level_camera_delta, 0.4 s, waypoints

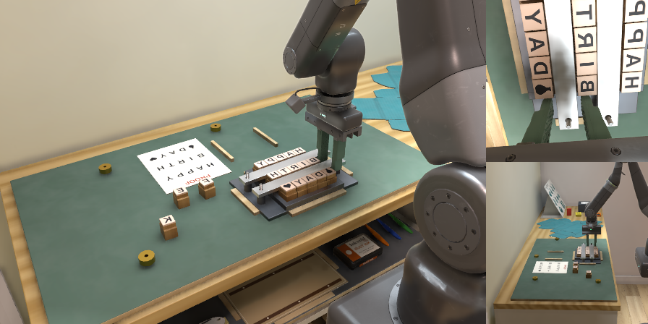R 160 471 764, 0 100 0, -52 1 85, 32. Base. Camera 528, -2 52 85, 100 3 0

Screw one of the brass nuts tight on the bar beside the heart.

R455461504500493500505 B500500500
